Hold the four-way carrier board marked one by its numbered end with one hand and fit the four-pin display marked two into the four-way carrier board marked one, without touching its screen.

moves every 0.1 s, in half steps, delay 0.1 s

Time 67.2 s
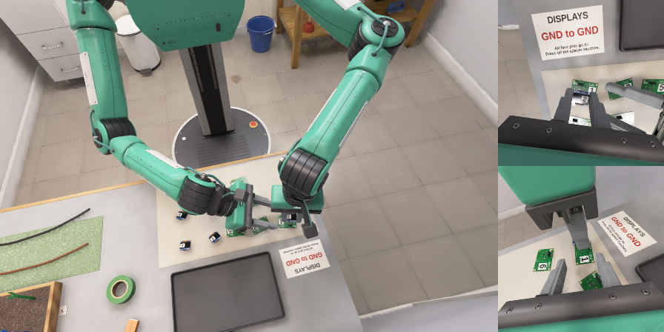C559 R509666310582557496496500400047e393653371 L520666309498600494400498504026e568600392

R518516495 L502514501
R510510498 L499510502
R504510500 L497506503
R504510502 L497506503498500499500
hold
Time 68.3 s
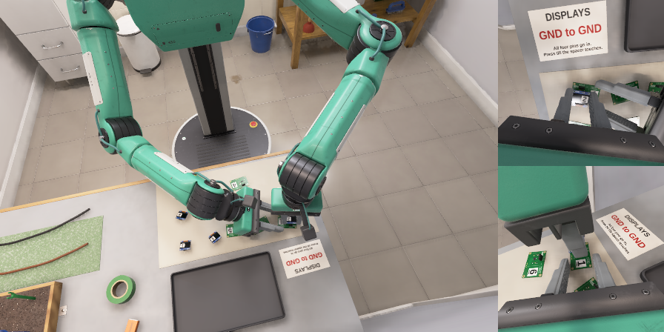C559 R513671309582557496495500400035e397653371 L521670309499600494400500504026e567602392

R499498502500500500493
hold
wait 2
L500500500
L500502500500498500500
hold
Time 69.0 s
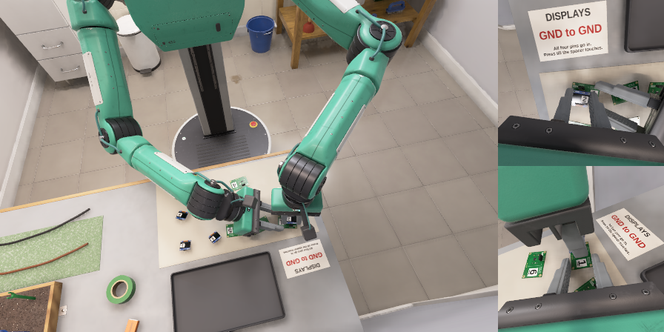C559 R513671309582557496495500400034e397653371 L521670309499600494400499504026e567602392

hold
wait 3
L499500502
L499502502
L497502501
L497502501
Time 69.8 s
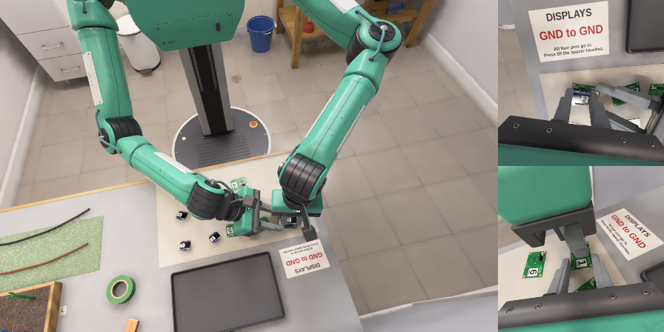C559 R513671309582557496495500400034e397653371 L521670308499600494400499503026e567603392

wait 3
L499502502
L499504502
L499506502502500501500
L499508502
L499510502
L499512502501500498500
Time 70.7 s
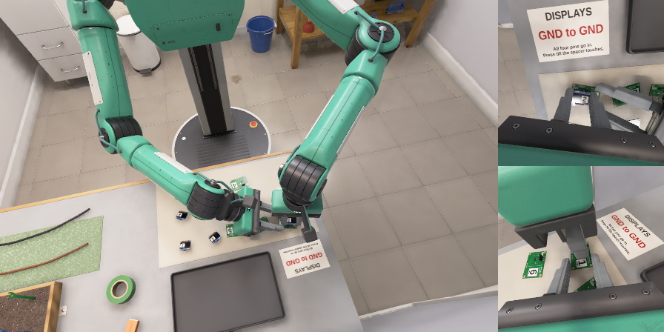C559 R513671309582557496495500400034e398653371 L521671308499600495400499503026e567603392

L499512502
L499514502
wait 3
L499502502
L499496502
hold
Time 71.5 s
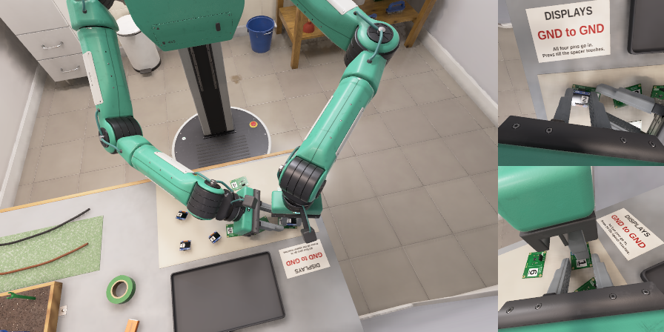C559 R513671309582557496495500400034e398653371 L521672308499600495400499503026e566603392

hold
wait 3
L497498501
L497500501500500500510
L499500502500500500508
hold
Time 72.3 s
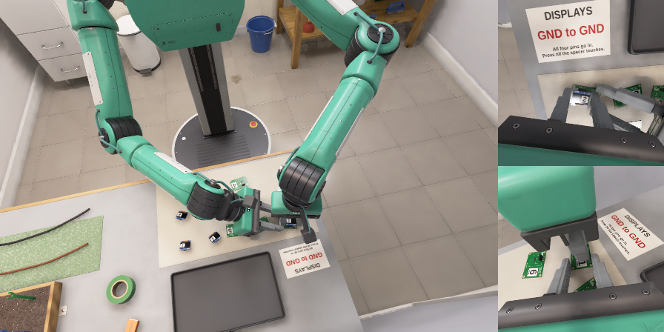C559 R513671309582557496495500400034e397653371 L521672308499600495400499503034e566603392

hold
R498498504500500500510 L497494503
L497478503e499484497
R497496501 L499456502500500500504
R493484501e503498499 L499436502
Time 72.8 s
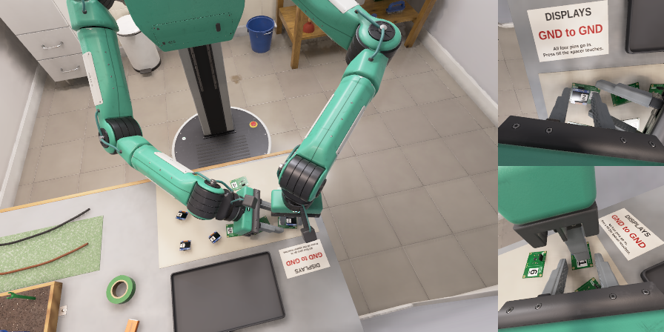C559 R513671309582557496495500400044e397653371 L521669308499600495400499503034e567602392

R486470502e495498496 L499426502500500500503
R476460505e484494493 L498434504
R466456503498500499503e475492491 L499452502
R460454502e471492492 L499474502
R459456504e471492492 L499492502
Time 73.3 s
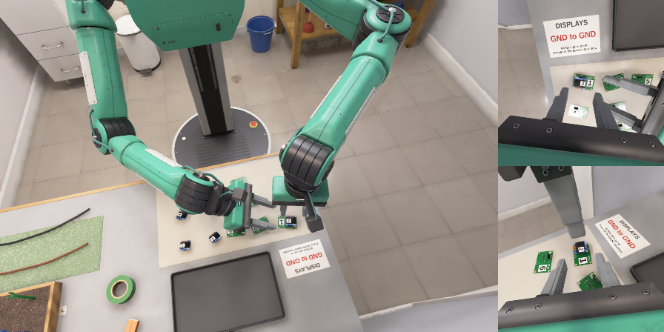C559 R507662309582557495495499400047e393652370 L521653308499600495400499503040e568594392

R468462503e477492492 L499498502
R477472503e485494494
R488484503e495496496
Re502498496
hold
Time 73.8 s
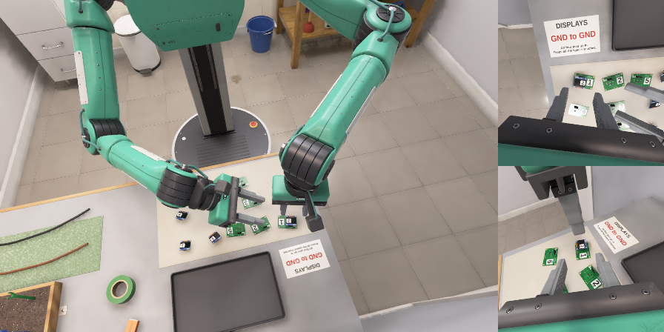C559 R500655309582557495495499400047e386651369 L521653308499600495400499503040e568593392

hold
hold
hold
hold
hold
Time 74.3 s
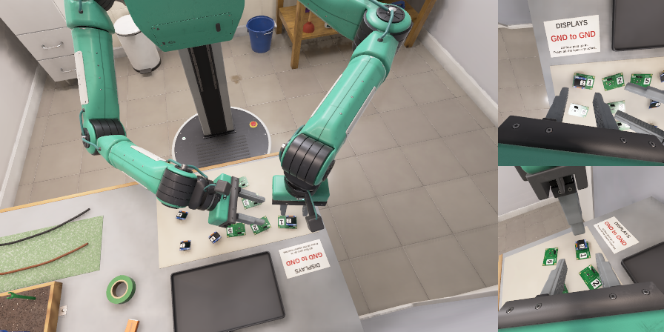C559 R500655309582557495495499400047e386651369 L521653308499600495400499503040e568593392

hold
hold
hold
hold
hold
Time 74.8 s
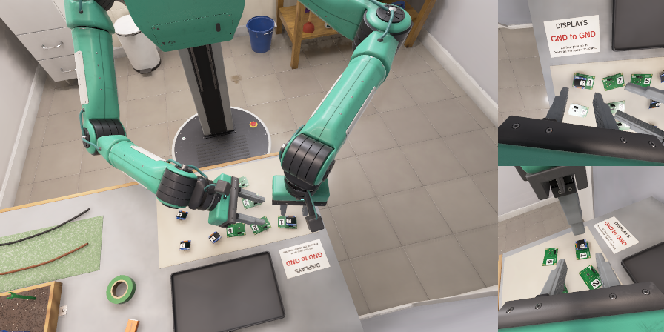C559 R500655309582557495495499400047e387651369 L521653308499600495400499503040e568593392

done
